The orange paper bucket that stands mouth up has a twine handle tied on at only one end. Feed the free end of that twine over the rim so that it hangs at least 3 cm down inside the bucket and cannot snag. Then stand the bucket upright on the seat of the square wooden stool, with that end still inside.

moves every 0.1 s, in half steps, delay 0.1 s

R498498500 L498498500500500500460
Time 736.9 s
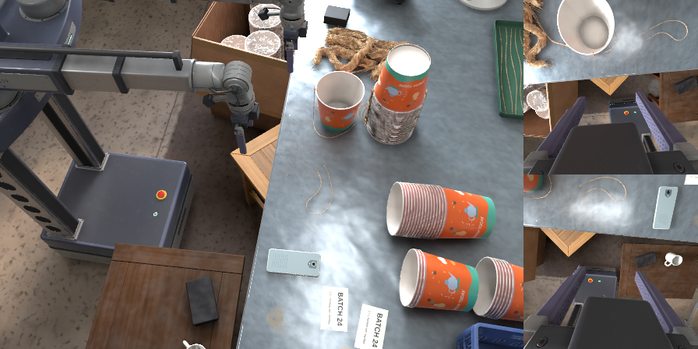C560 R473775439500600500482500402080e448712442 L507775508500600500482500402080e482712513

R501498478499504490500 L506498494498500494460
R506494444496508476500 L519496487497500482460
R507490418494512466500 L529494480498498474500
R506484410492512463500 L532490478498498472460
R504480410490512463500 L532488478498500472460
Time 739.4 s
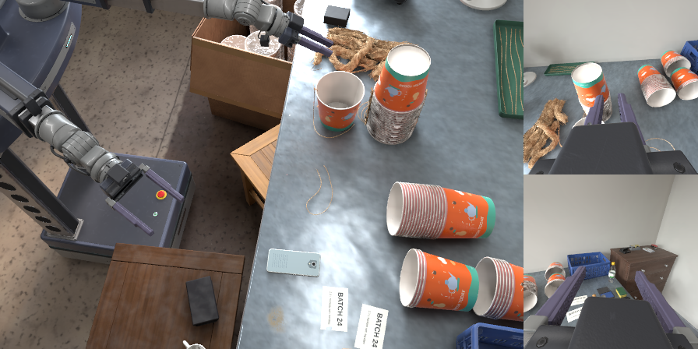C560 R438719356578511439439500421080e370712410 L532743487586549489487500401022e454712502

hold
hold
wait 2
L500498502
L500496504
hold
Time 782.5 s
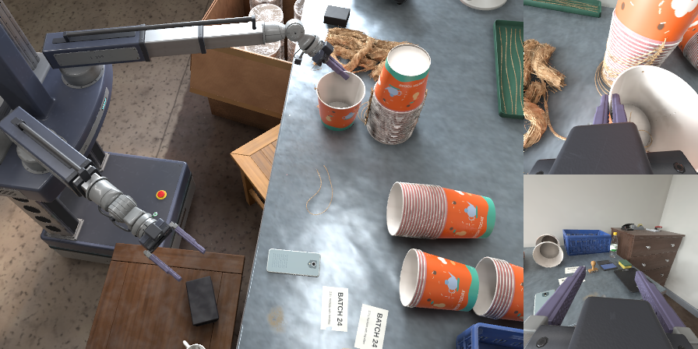C560 R438794356578510438438500421080e370787410 L555826534573562470483475405005e484787551

hold
hold
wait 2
L484480503499500490500
L466462506497500480500
L435456508495500478500
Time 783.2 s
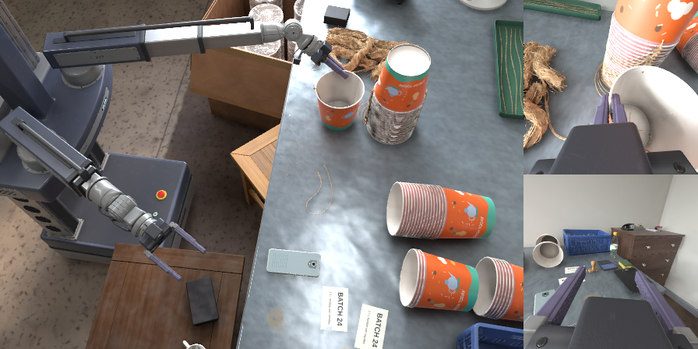C560 R438794356578510438438500421080e370787410 L553824534575559470482475405004e483787551

L413462510497500482500
L397476511499500488500
L389488511
L389496509
L391498509
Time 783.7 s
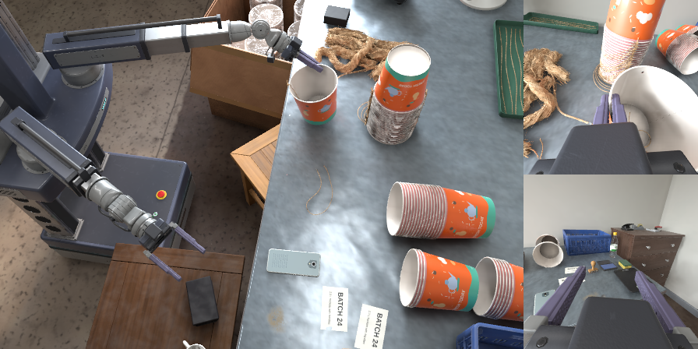C560 R438794356578510438438500421080e370787410 L530818536582549469479476405004e456787553

L391498511
L389500511
L389500511
L389498511
L389498511
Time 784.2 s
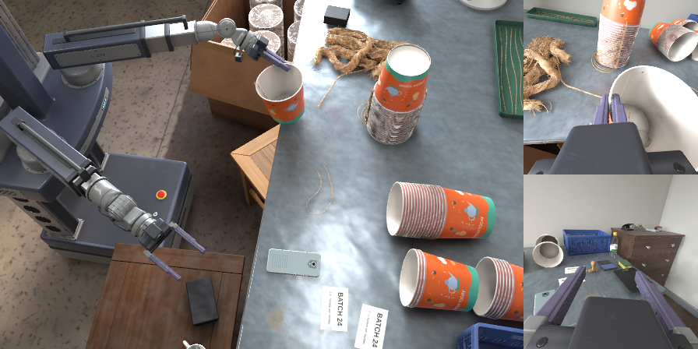C560 R438794356578510438438500421080e370787410 L502818539581549469479476405004e429787555

L391498511
L403500510
L419500509
L452500505
hold
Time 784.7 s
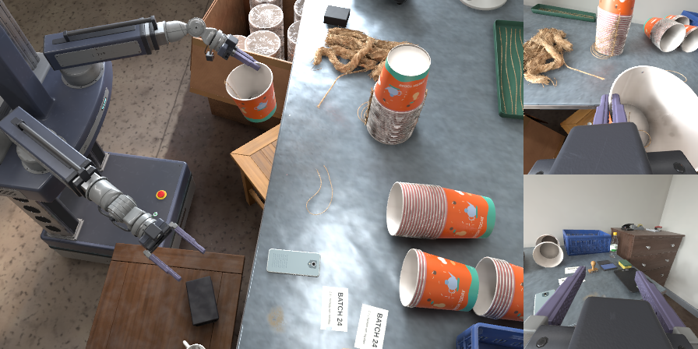C560 R438794356578510438438500421080e370787410 L477818541581549469479476405004e403787556

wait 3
L500498500
hold
hold
R500500500 L500500500
R500506500e500508500 L500506500e500508500
R500516500e500516500 L500516500e500516500
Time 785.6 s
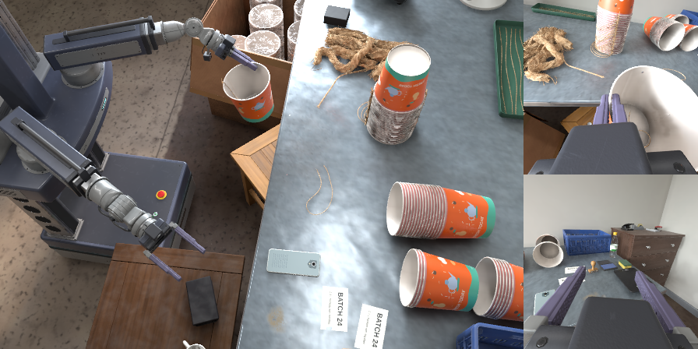C560 R438794356578510438438500421080e370787410 L477818541581549469479476405004e401787556

R500526500e500526500 L500524500e500526500
R500532500e500534500 L500532500e500534500
R500540500e500540500 L500540500e502540500
R500550500e500546500 L500550500e502546500
R500556500e500548500 L500556500e504548498
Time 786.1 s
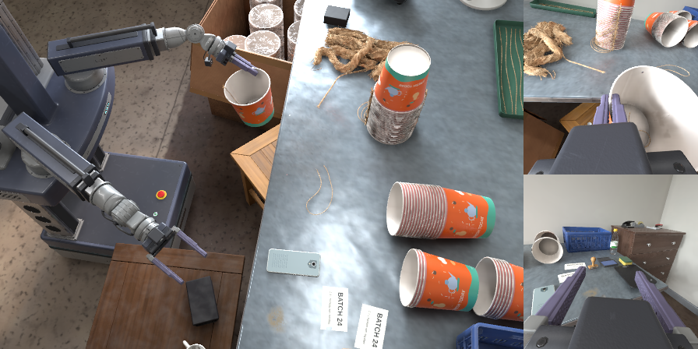C560 R438802356578510438438500421080e370794410 L477826541581549469479476405004e401794556

R500560500e500548500 L500560500e506548498
R500558502e500548500 L500558500e504548498
R500552502e500548500 L500554500e502548500
R500552500e500548500 L500552500e502548500
R500552500e500548498 L500552500e500548500
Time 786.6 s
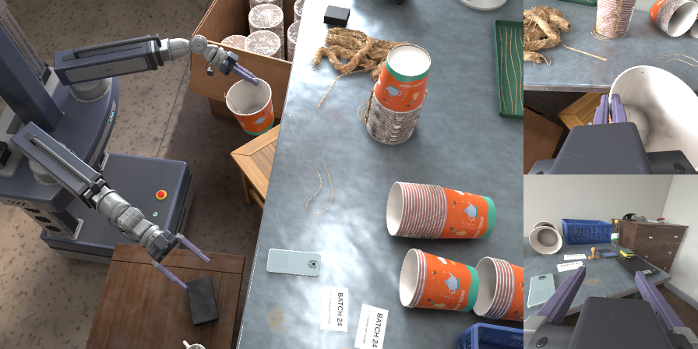C560 R438815356578512439438500421080e370807410 L477840541580551470479476405004e402807556

R500552500e500548500 L500552500e500548500
R500550500e500548500 L500552500e500548500
R500550500e500546500 L500550500e500546500
R500552500e500548500 L500552500e500548500
R500552500e500548500 L500552500e500548500
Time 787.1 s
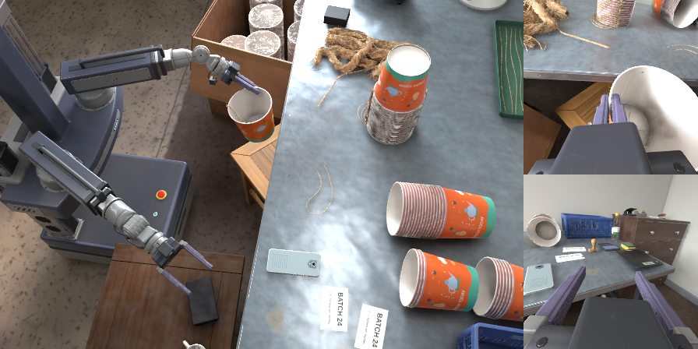C560 R438828356578512439438500421080e370819410 L477852541581551470479476405004e402819556

R500552500e500548500 L500552500e502548500
R500552500e500548500 L500552500e500548500
R500552500e500548500 L500552500e500548500
R500550500e500548500 L500552500e500548500
R500552500e500548500 L500554500e502548500
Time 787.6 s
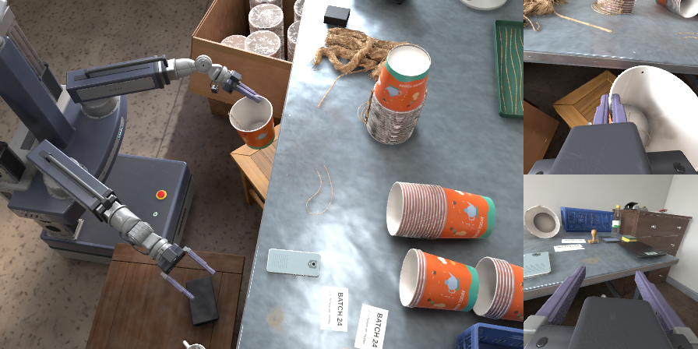C560 R438841356578512439438500421080e370832410 L477865541580551470479476405004e402832556

R498552500e498548500 L500552500e500548500
R498552500e498548500 L500552500e500548500
R500550500e500548500 L500550500e500548500
R500552500e500548500 L500552500e500548500
R500552500e500548500 L500552500e500548500
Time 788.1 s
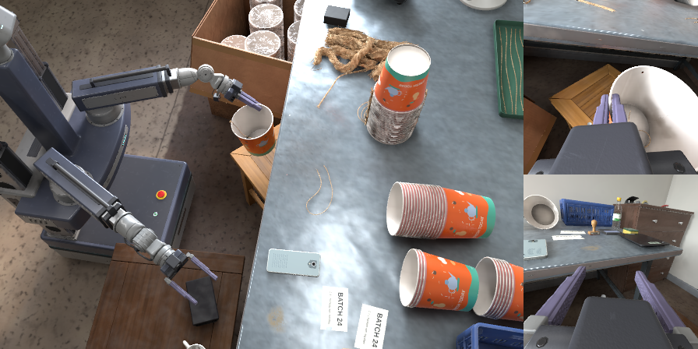C560 R438853356578512439438500421080e370844410 L477877541581551470479476405004e402844556

R500552500e500548500 L498552500e500548500
R500550500e500548500 L498550500e500548500
R500544500e500548500 L500546500e498548502
R500538500e500546500 L500538500e498546502
R500528500e500534500 L500528500498500498500e498534502
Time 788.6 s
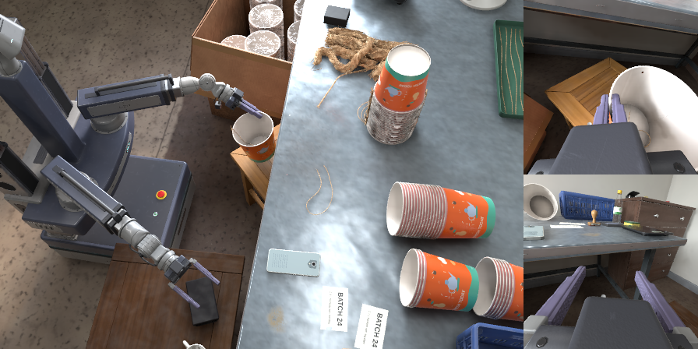C560 R438865356578511438438500421080e370857410 L477889541581550469479476405004e401857556

R500518500e500520500 L500518500e500520502
hold
R500502500
hold
hold
L518508497500500504500
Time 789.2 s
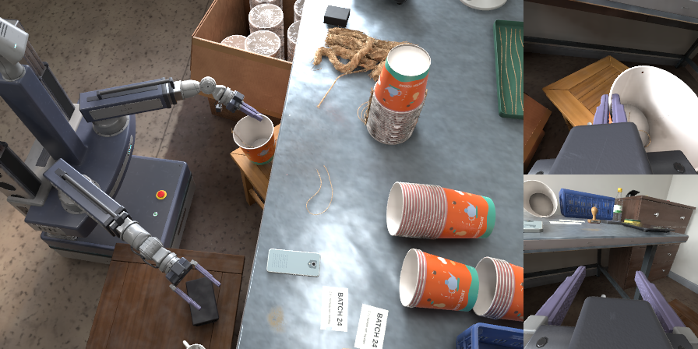C560 R438868355578510438438500421080e370862410 L477893541581549469479475405004e401862556

L538516494501500508500
L549520491501500512500
L543520493501500512500
L532520494503500510500
L522518495503500510500
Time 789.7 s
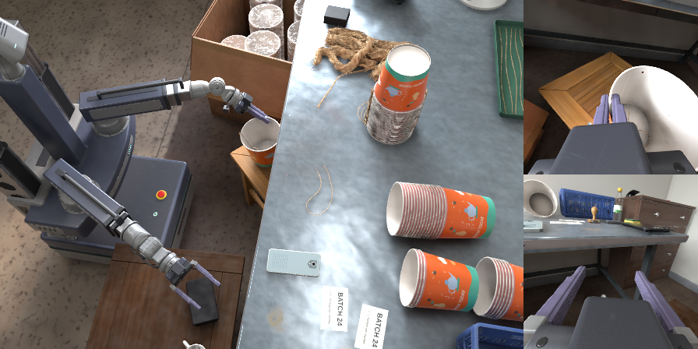C560 R438868355578511438438500421080e370862410 L485896540578555470481475405004e411862555

L516518497501500510500
L514516499501500510500
L510510499
L504504498
hold
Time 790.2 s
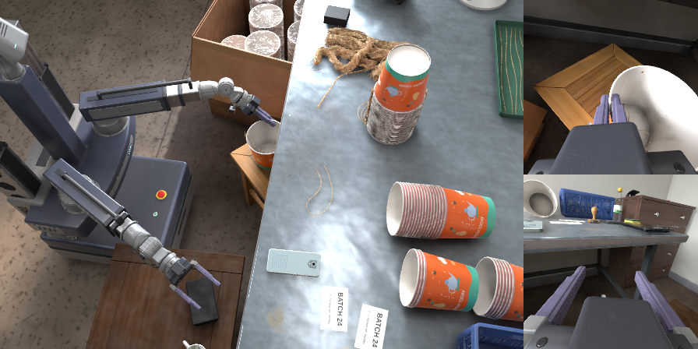C560 R438868355578511438438500421080e370862410 L489901539573562470483475405004e419862554

hold
hold
L500500500500500500500
L500500500500500500532
hold
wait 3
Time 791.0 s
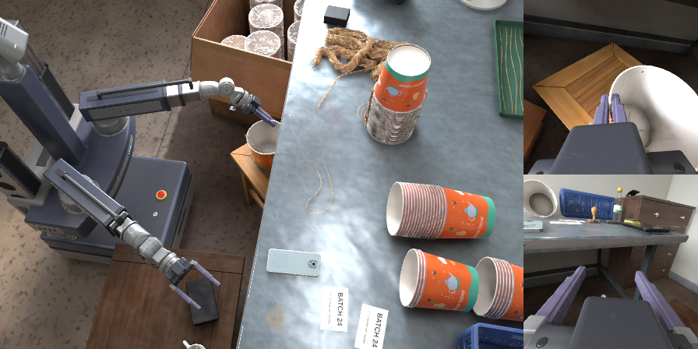C560 R438868355578511438438500421080e370862410 L489901539572562470483475405006e419862554

hold
hold
hold
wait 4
R500496502 L500494500
R500486502e500488500 L500486500e498488500
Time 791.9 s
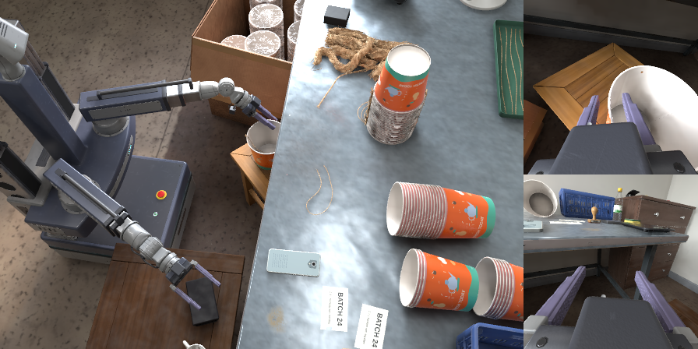C560 R438868355578511438438500421080e370862410 L489901539572562471483475405036e419862554

R500470500e500472500 L500470500e500472500
R500454500e500460500 L500454500e498460500
R500444500e500452500 L500442500e496452500
R500438500e500452500 L500438500e494452502
R500440500e500452500 L500440502e494452502
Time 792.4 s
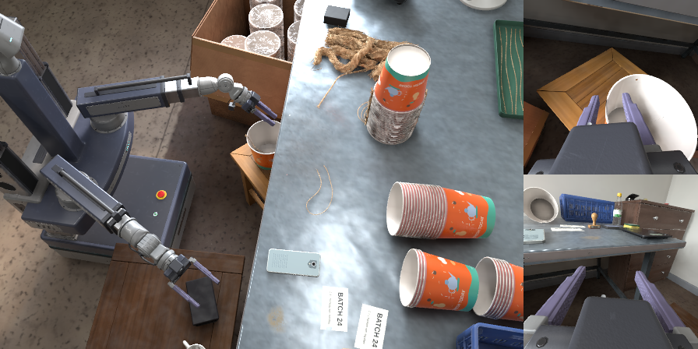C560 R438860356578510438438500421080e370854410 L489893539573562470483475405036e419854554

R500442500e500452500 L500442500e496452500
R500448500e500452500 L500446500e498452500
R500446500e500452500 L500444500e498452498
R500448500e500454500 L500446500e498454500
R500446500e500452500 L500444500e498452500
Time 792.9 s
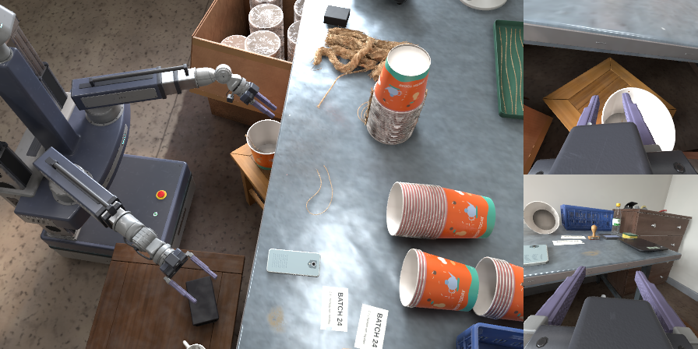C560 R438847356578509438438500421080e370842410 L489880539574561470482475405036e418842554

R500448500e500452500 L500446500e498452498
R500454500e500452500 L500452500e502452498
R500468500e500460500 L500466500e504460498
R500484500
hold
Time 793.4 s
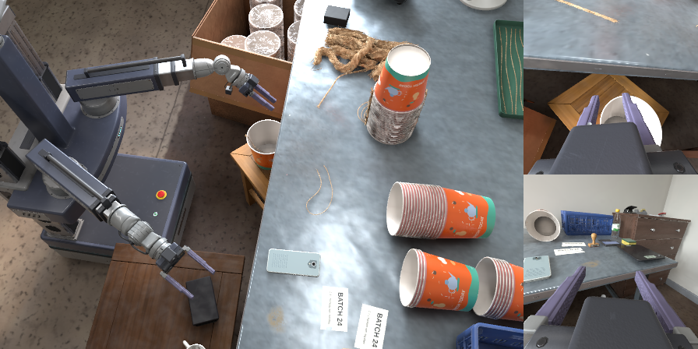C560 R438836356578510438438500421080e370830410 L489869539573562470483475405036e419830554

hold
hold
hold
hold
hold
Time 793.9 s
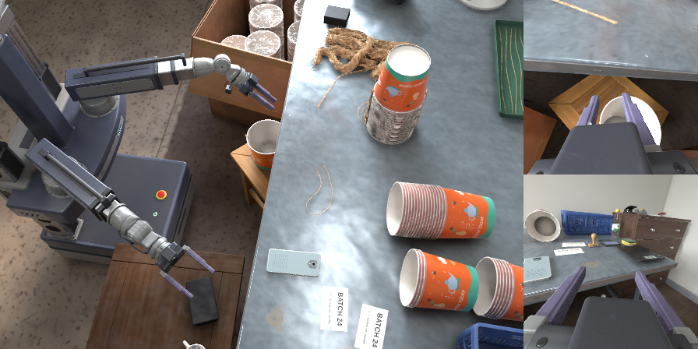C560 R438836356578510438438500421080e370829410 L489868539573562470483475405036e419829554

hold
hold
hold
hold
hold
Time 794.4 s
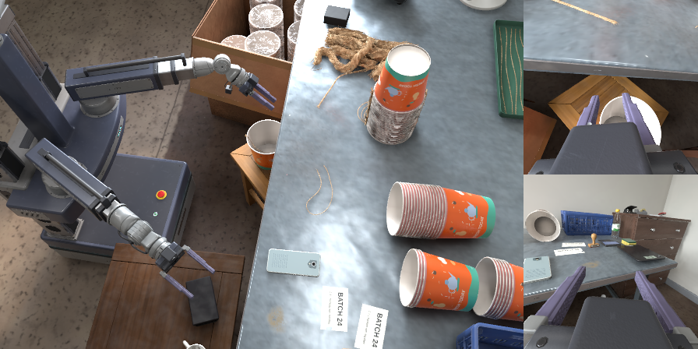C560 R438836356578510438438500421080e370829410 L489868539573562470483475405036e419829554

done
